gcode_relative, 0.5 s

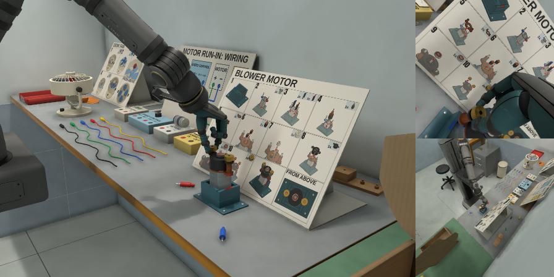R 517 -180 123, 1 -1 -100, 100 -2 1, 7, tips 8 25 105, 16 51 105, 5 38 57. Base. Camera 18 -863 411, 55 78 -30, 81 -58 -1

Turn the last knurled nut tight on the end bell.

G91 G1 X0.0 Y0.0 Z0.0 A0.0 B0.0 C0.0 S13.7
M100 (thumb) 0.2 -15.2 2.2
M100 (index) -2.6 13.9 2.7
